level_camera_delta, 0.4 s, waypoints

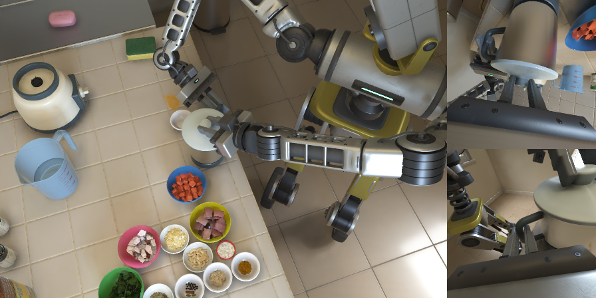R 4 957 622, 72 42 -54, -60 -1 -80, 12. L -33 882 532, -68 51 53, -61 0 -79, 26. Camera 1941, 1 88 47, 100 -1 0

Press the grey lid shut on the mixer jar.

R498500499501500500488 L498502499500500500474
